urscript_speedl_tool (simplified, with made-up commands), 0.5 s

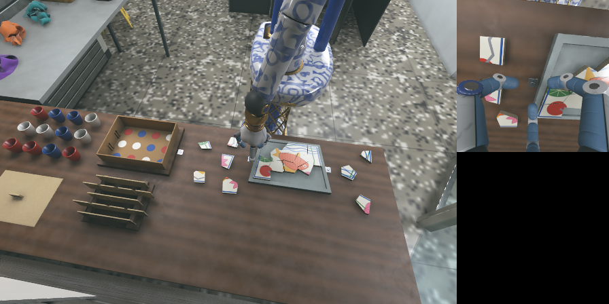R 85 706 446, 1 100 -1, 83 -2 -56, 52, tips 0 -34 136, 30 17 135, -30 17 135. Base. Camera 753, 0 85 53, 100 0 0

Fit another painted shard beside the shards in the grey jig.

speedl(in_tool([0.007, -0.132, 0.004, 0.04, 0.00, 1.13]), a=5)
rq_move(161)
set_thumb([0.000, 0.000, 0.000])
set_index([0.000, 0.000, 0.000])
set_middle([0.000, 0.000, 0.000])
set_base([0.000, 0.000, 0.000])
